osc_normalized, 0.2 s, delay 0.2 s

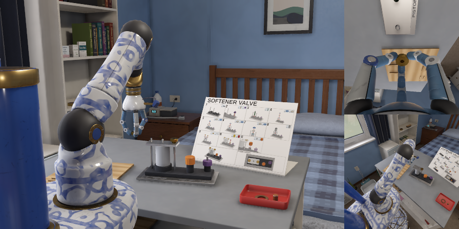R 565 152 175, 0 0 -100, -93 36 0, 24, tips 0 -19 146, 18 11 146, -17 9 146. Base. Camera -643 -573 510, 89 42 -19, 42 -91 -2

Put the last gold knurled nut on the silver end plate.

[0.048, -0.133, -0.011, -0.002, 0.001, 0.453, 0.88, 0.000, 0.000, 0.000, 0.000, 0.000, 0.000, 0.000, 0.000, 0.000, 0.000, 0.000, 0.000]
